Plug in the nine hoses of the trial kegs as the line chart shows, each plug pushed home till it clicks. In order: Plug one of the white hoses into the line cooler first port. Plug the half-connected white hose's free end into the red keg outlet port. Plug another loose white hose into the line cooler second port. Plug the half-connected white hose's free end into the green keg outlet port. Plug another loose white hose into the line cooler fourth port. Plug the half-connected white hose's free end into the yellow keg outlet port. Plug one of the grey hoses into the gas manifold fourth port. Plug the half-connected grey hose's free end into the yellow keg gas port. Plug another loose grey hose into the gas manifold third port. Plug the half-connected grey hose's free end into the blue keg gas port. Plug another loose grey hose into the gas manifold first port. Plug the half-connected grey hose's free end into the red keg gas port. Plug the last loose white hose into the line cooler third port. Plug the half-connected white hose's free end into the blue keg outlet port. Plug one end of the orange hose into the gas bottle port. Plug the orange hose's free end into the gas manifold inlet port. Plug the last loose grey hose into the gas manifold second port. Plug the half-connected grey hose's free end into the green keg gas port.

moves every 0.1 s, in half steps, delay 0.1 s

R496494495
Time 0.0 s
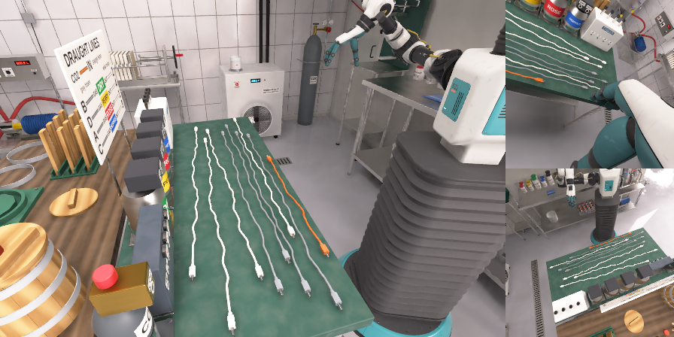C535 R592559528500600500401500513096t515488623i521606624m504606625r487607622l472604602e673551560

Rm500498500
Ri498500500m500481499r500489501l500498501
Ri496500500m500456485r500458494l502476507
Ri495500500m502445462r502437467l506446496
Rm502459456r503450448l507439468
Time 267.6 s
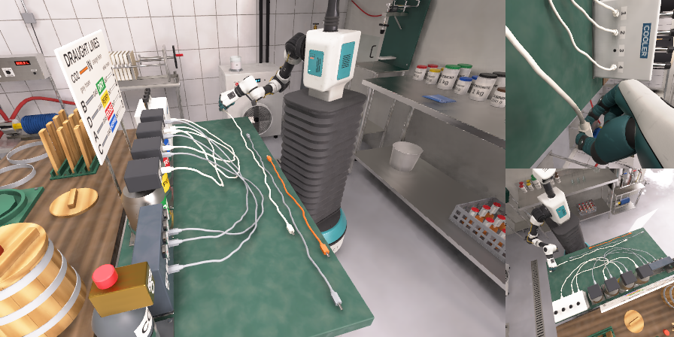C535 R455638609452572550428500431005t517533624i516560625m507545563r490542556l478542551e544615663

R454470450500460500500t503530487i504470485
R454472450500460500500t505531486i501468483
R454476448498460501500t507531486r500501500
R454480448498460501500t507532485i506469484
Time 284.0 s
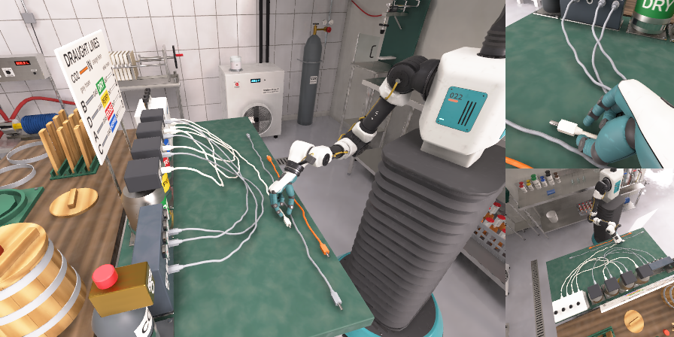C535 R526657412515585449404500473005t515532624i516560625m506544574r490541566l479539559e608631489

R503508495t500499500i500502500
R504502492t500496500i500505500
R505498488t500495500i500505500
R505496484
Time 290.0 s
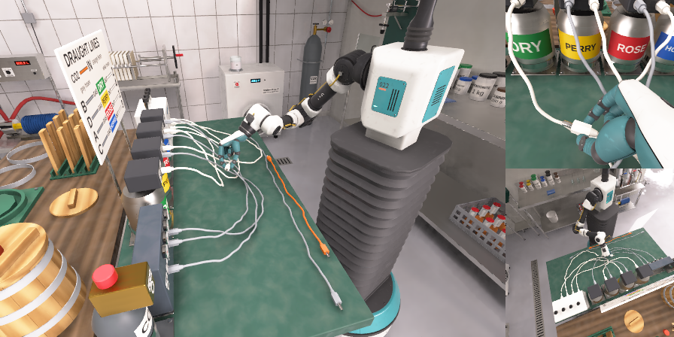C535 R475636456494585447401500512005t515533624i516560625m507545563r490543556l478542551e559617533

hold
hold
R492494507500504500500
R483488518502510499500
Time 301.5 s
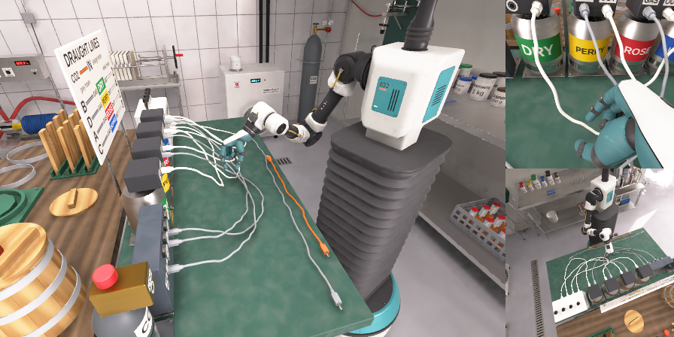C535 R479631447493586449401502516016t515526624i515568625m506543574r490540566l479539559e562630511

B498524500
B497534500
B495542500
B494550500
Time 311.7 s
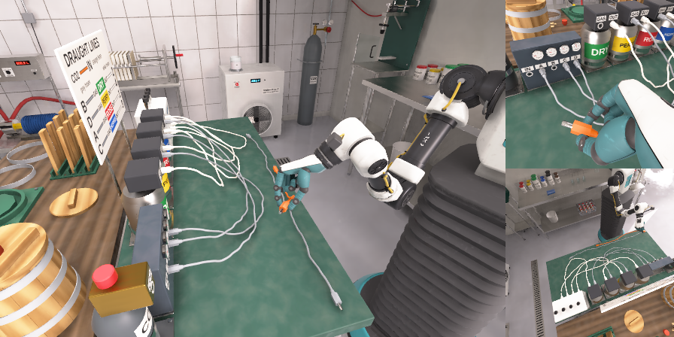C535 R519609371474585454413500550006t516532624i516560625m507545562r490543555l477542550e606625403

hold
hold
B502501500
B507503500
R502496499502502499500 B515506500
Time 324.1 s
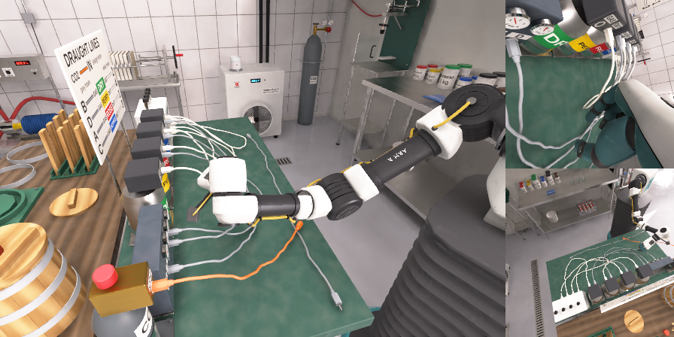C535 R476618389524589540426490566016t515525624i515569625m507543574r490540566l479539560e553608375

B500501500
B496507500
B491516500
B485527500
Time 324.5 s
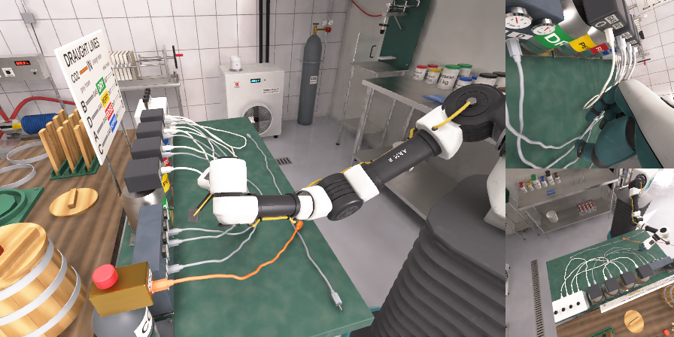C535 R477619388524589539426491566016t515525624i515569625m507543574r490540566l479539560e555608375

B479537501
B475544501
B473548501
B473548500
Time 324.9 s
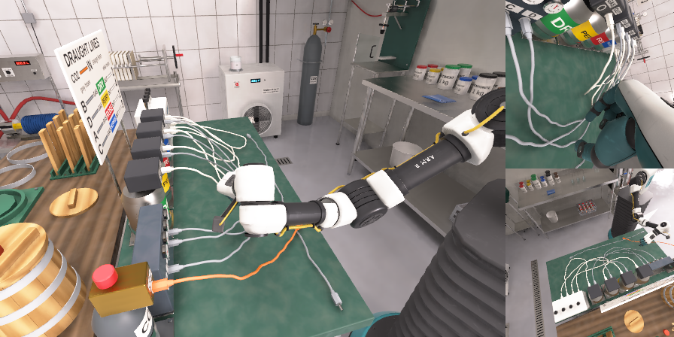C535 R493618381524589540426490566016t515525624i515569625m507543574r490540566l479539560e570609368

B474546500
B476542501
B481535501
B486526500
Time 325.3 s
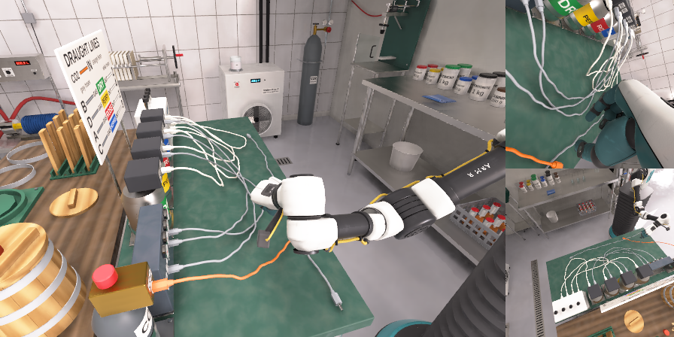C535 R513618371523589540426490566016t515525624i515569625m507543574r490540566l479539560e589608359

B492515500
hold
hold
hold
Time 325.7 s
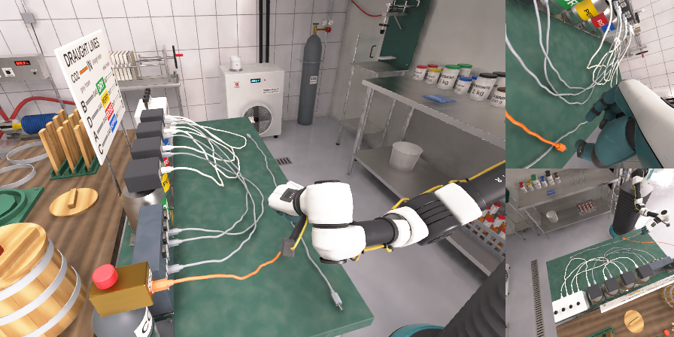C535 R521618368523589540425490566016t515525624i515569625m507543574r490540566l479539560e597608355

hold
hold
hold
hold
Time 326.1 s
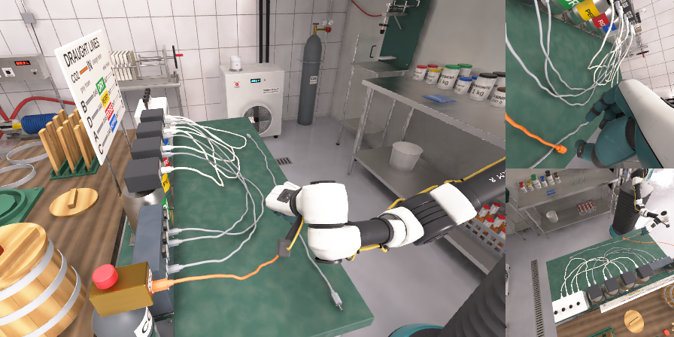C535 R520618368524589540425490566016t515525624i515569625m507543574r490540566l479539560e597608355

hold
hold
hold
R508502506502498499500
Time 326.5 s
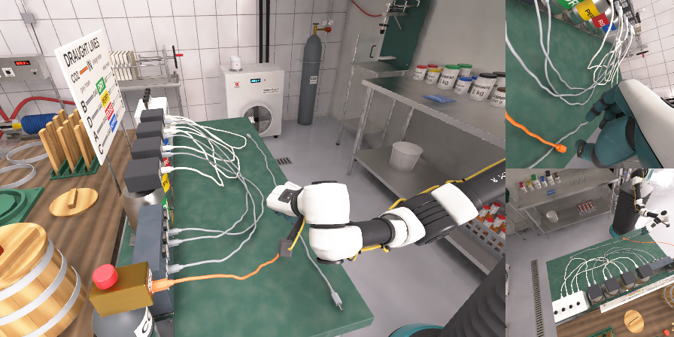C535 R520619368524589540425490566016t515525624i515569625m507543574r490540566l479539560e597608355

R514510517503496497500
R522524535506494492500
R529536550508492487500
R535546562510490484500
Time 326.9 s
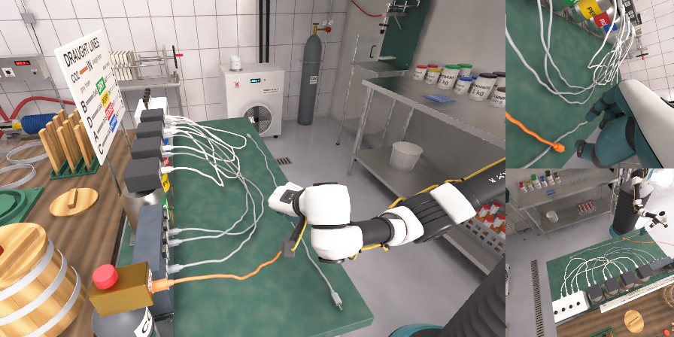C535 R522621371525587542424491564016t515525624i515569625m507543574r490540566l479539560e599610359

R538550565512490484500
R541550567512490486500
R541550567512488484500
R537546562512488484500
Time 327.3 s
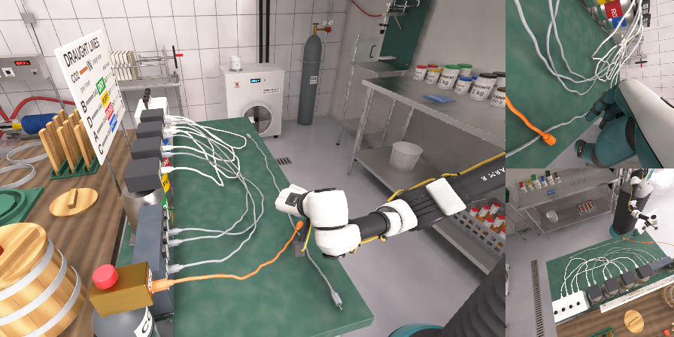C535 R529632385531580551418495558016t515525624i515569625m507543574r490540566l479539560e606616373

R533542557510490486500
R524530541508494491500
R515516527504496494500
R509506510
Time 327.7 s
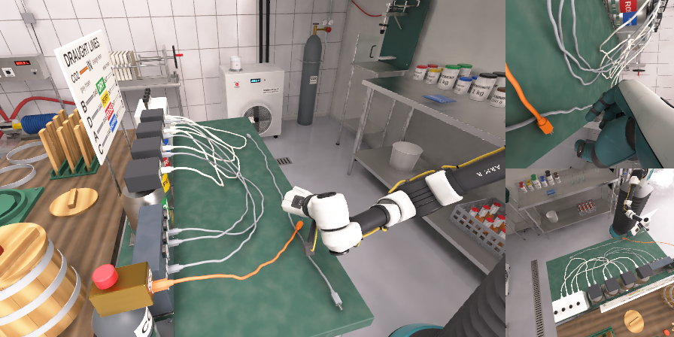C535 R535641397535573559414499551016t515525624i515569625m507543574r490540566l479539560e613618385

R505500503
hold
hold
R502512499t501504500i500498500
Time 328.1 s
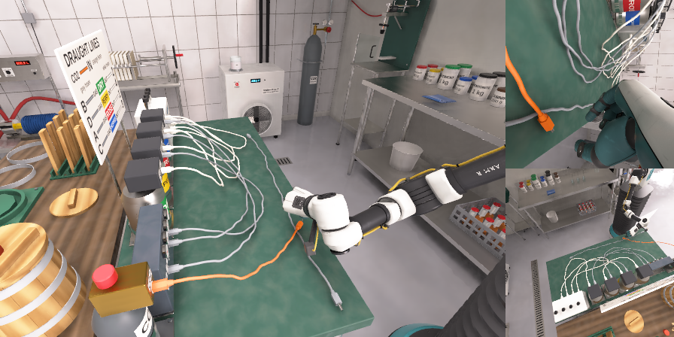C535 R536642399535572560414500551016t515525624i515569625m507543574r490540566l479539560e614618387

R502530499t501514497i501488497m500500498r500501498l500500498
R501548497502500499500t500505499i500496499m499500500r500501500l500500499
R499554498t501513496i502488496m500500498r500500498l500500498
R499552498t500499501i500501501m500500501r500500501l500500501
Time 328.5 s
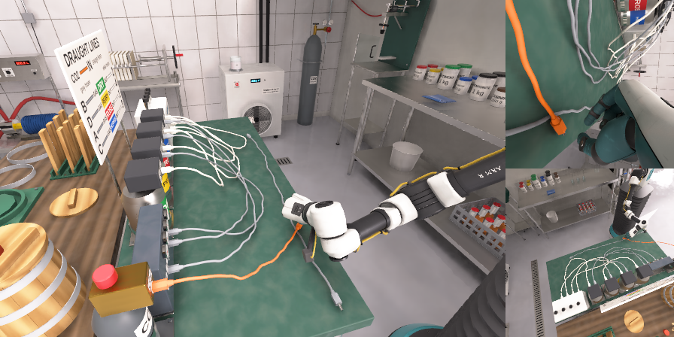C535 R536650399536572560414500551004t515534623i516562624m506543573r490541565l479539559e615619384

R502542499t501506498i501494499m500500499r500500498l500500499
R502526499t499490503i498508503m500500502r500500502l500500501
R504514499
Rt500490502i498508502
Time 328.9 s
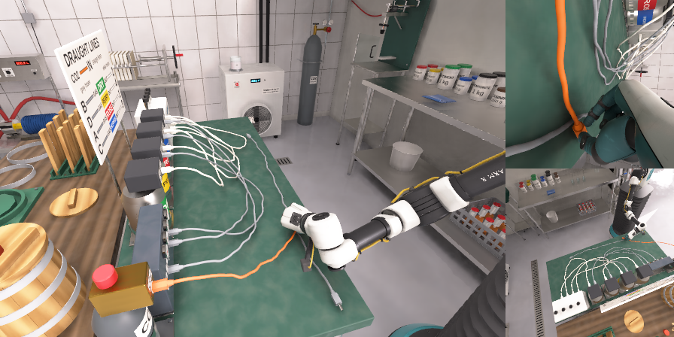C535 R536658399535572560414500551004t515533623i516562625m507543573r490540565l478539559e617621381

R502500499t500496500i499503500
Rt500499500i500501500
Rt500507500i500495500
Rt500506500
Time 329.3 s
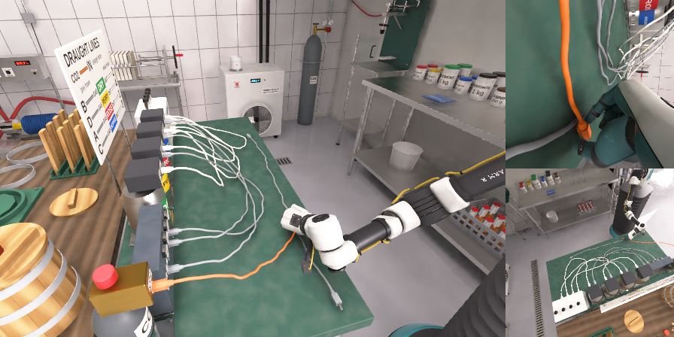C535 R536659399535572560414500551013t515527624i515566625m507543574r490540566l478539559e617622381

Rt501506500i501494500
Rt500505500i501494500
Rt500506498i501492498r500500499
Rt502519494i504480493m500500497r500500497l501500498
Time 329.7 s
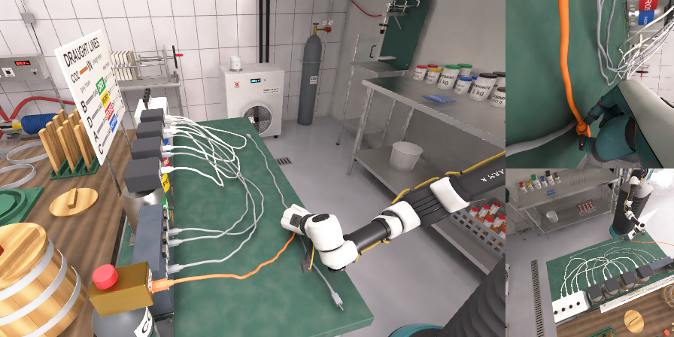C535 R536659399535572560414500551005t515533625i515562626m507543574r490540566l478539559e617622381

Rt504530488i506469486
Rt504533486i506467484m500500497r500500497l501500497
Rt505533484i506466482m500500497r500500497
Rt505534483i507466482m500500497r500500497l501500498
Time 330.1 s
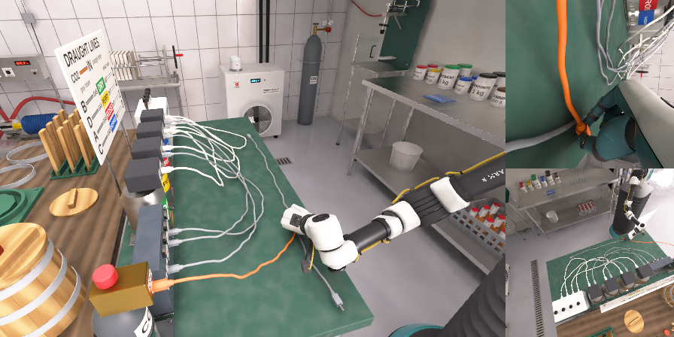C535 R536659399535572560414500551002t514535624i516560626m507543571r490540563l479539557e617622381

Rm500500497r500500497l500500498
Rt505534483i507465481m500500497r500500497l500500498
Rm500500497l500500498
R502492499m500500497r500501497l500501498
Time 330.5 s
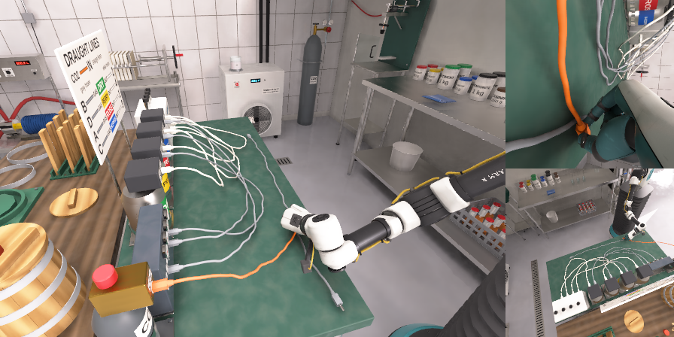C535 R536659399535572560414500551002t514535624i516560626m507544567r490540559l479539554e617622381

R502486499
R501472497m500501498l500501499
R502458493500498500500
R499450484500494500500m500501498r499501499l500501499
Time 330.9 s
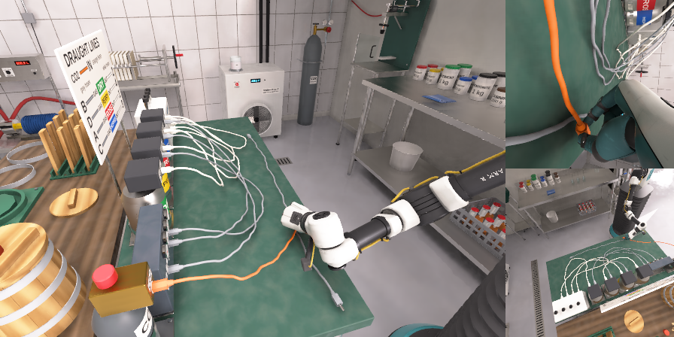C535 R536655398535572560414500551002t514535624i516560626m507544564r490541557l478540552e617621381

R498450473500488500500
R493454458501482502500
R492462442500476500500r500502499l500501499
R489466428500470500500
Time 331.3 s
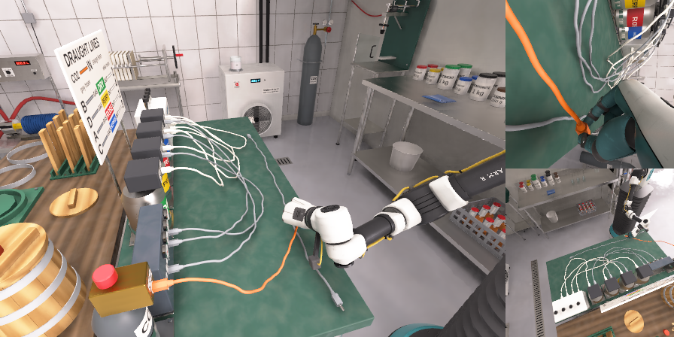C535 R534646392529572563409499541002t514535624i516560626m507545563r490542556l478541551e616621382

R487470422500466500500
R487474420500466500500
R487474420500466500500
R487476422500466500500
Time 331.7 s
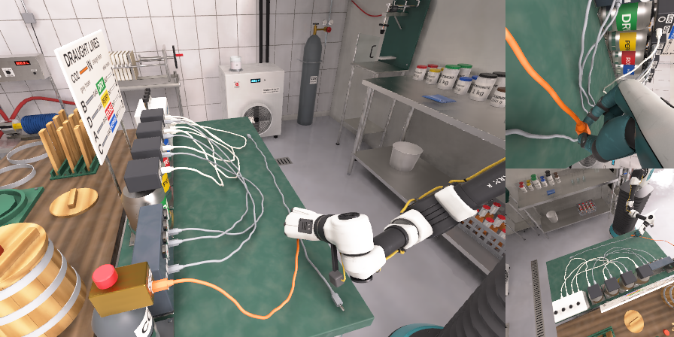C535 R531641376513572568402500519002t514535624i516560626m507545563r490543556l478542551e618624373

R487476427500466500500
R491480440500472500500
R495484459500482500500
R497488478499490503500
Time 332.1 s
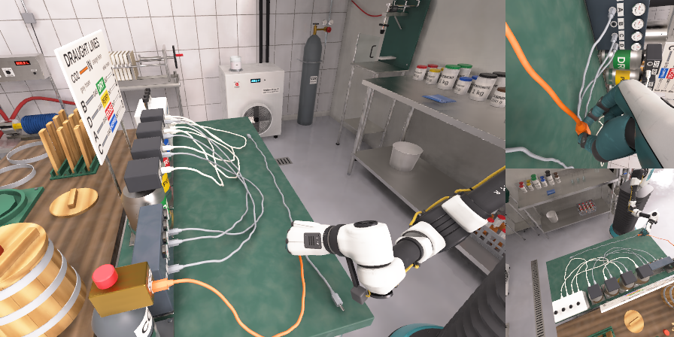C535 R528637362498571570400500497002t514535624i516560626m507545563r490543556l478542551e619626364

hold
hold
hold
R504496499
B502497500
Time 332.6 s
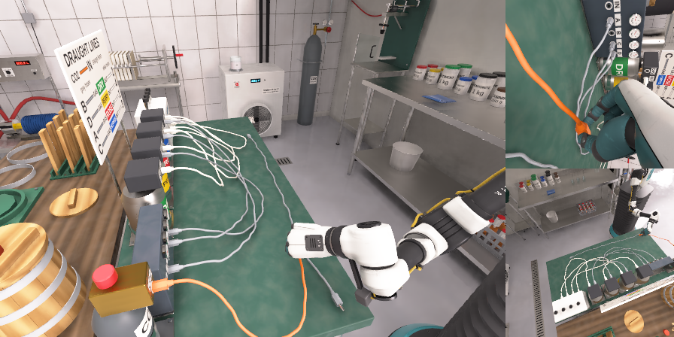C535 R527636361496572569400499494002t514535624i516560626m507545563r490543556l478542551e619627363

B508489500
B516476500
B524464500
B529456499
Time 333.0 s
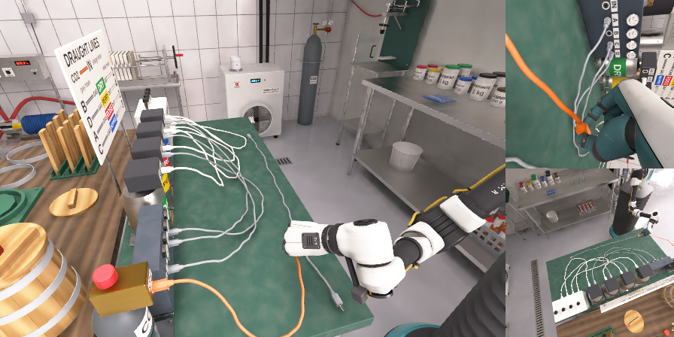C535 R523635362495572570400499494002t514535624i516560626m507545563r490543556l478542551e614627365

R492504502499500498500 B533451499
B534450500
Rt507534483 B532453500
B528458500
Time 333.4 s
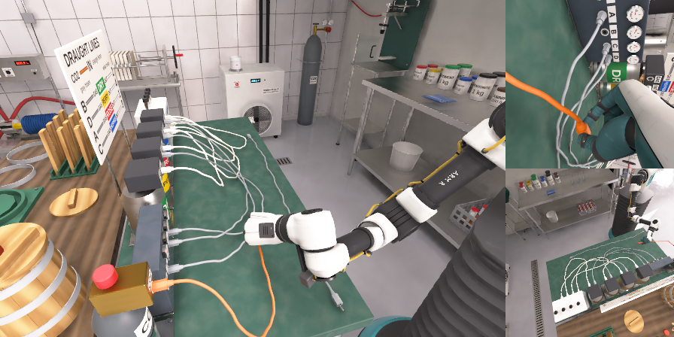C535 R499637371496572569400500494002t514535624i516560626m507545563r490543556l478542551e592626373

B522468500
B514479500
hold
hold
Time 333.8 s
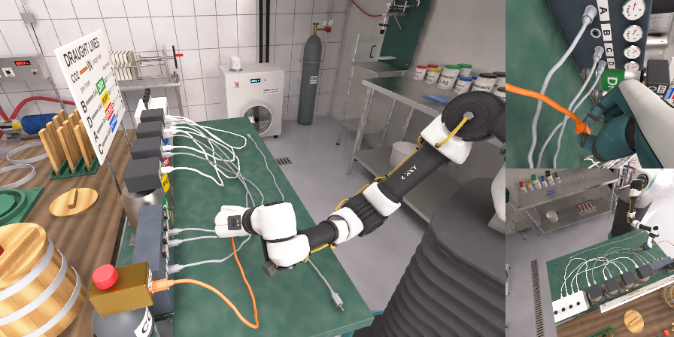C535 R483637377496572569400500495003t515535624i516560626m507545563r490543556l478542551e576627379

R508492498
hold
hold
hold
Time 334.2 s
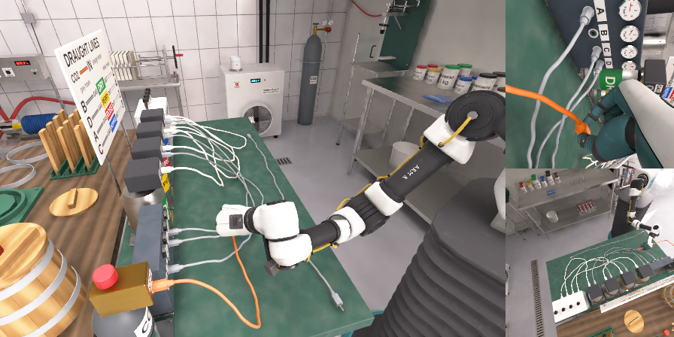C535 R484636376496572569400499494003t515535624i516560626m507545563r490543556l478542551e576627379

hold
hold
hold
hold
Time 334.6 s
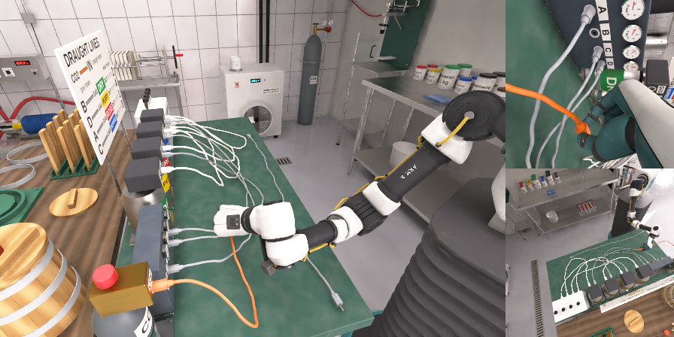C535 R483636377496572569400500495003t515535624i516560626m507545563r490543556l478542551e575627379

hold
hold
hold
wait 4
R504494494500496500500
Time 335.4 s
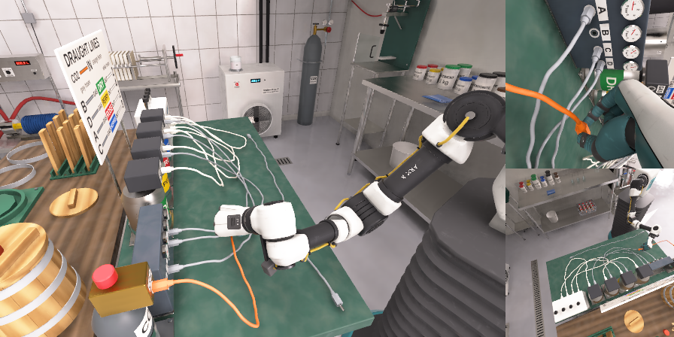C535 R483636377496572569400500495003t515535624i516560626m507545563r490543556l478542551e575627379

R507494489500490500500
R511492482500480500500
R513488475500470500500
R516488472500464500500
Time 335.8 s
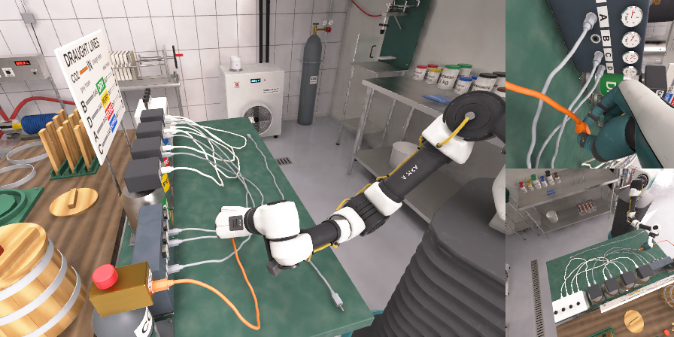C535 R484636375491572569401500487003t515535624i516560626m507545563r490543556l478542551e577628380

R515488470500462500500
R515488470500462500500
R515486468498462501500
R515486468498464501500
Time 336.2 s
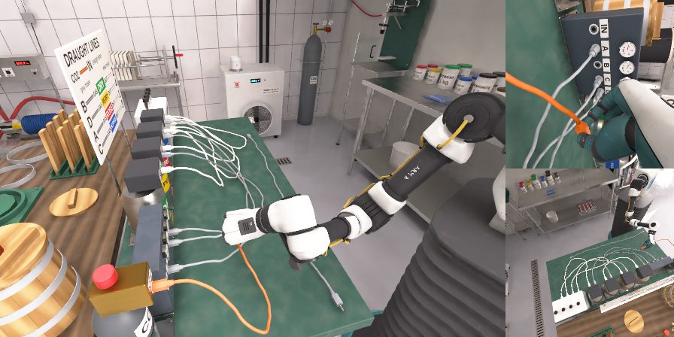C535 R486634368473572564408500461003t515535624i516560626m507545563r490543556l478542551e583630384

R515488470500464500500
R514490470500462500500
R512488471500462500500
R510488472500462500500t505534483
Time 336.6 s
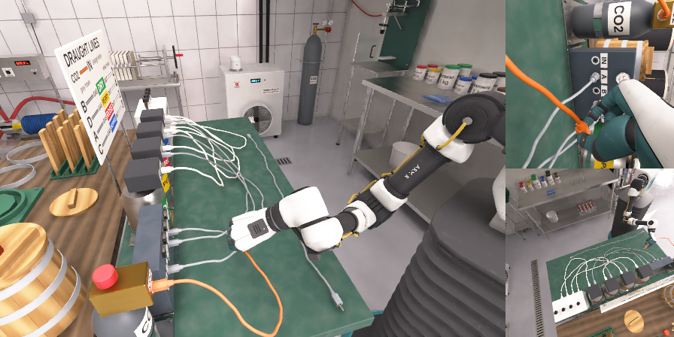C535 R488632362457572555421500438003t515535624i516560626m507545563r490543556l478542551e586630389

R508488472498462501500
R502488472497462499500
R498490473499464498500
R492490475500464500500
